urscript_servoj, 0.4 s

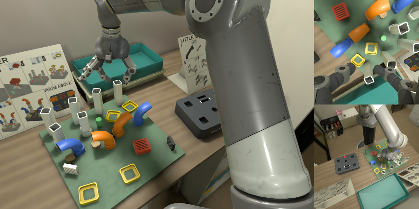R joints -23 43 26 71 -43 84 -72, 574 413 234, -1 -1 -100, -13 99 0, 39, tips 0 -37 175, 30 121 160, 0 26 177, -30 121 160. Torso joints 843. Camera -29 191 706, 73 6 -69, 16 -98 8
servoj([-0.4093, 0.7488, 0.4553, 1.2354, -0.7444, 1.4672, -1.2633])
rq_move(189)
set_thumb([0.000, -0.037, 0.175])
set_index([0.030, 0.121, 0.160])
set_middle([0.000, 0.026, 0.177])
set_ring([-0.030, 0.121, 0.160])
set_torso([0.843])

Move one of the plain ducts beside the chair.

servoj([-0.5599, 0.9603, 0.4191, 0.9321, -0.8095, 1.5565, -1.2815])
rq_move(184)
set_thumb([0.000, -0.034, 0.176])
set_index([0.030, 0.126, 0.156])
set_middle([0.000, 0.032, 0.178])
set_ring([-0.030, 0.126, 0.156])
